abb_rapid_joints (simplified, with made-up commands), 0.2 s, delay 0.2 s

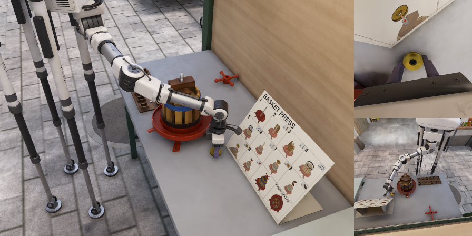R joints 54 78 -102 54 87 -74 -4, 816 -294 752, -1 0 -100, 8 -100 0, 49. Torso joints 683. Base. Camera 782 -1337 1798, -10 76 -64, 99 12 -1
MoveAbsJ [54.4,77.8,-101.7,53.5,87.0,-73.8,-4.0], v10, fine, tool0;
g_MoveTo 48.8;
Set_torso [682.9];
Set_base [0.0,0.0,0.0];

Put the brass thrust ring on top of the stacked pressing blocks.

MoveAbsJ [56.1,80.1,-100.3,57.5,87.2,-76.4,-2.3], v150, fine, tool0;
g_MoveTo 38.8;
Set_base [0.0,-0.2,0.0];
